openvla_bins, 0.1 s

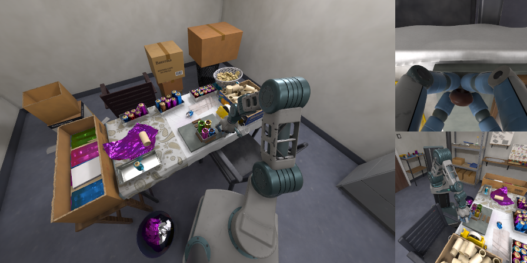R 178 -1 897, -11 41 90, -95 -30 2, 20, tips 0 -14 156, 13 0 155, 0 24 156, -23 0 155. Base. Head 19 54. Camera 766, 0 -59 -81

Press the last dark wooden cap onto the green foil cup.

128 128 128 128 128 128 37 128 128 128 128 128 128 128 129 128 127 128 129 128 128 128 128 128
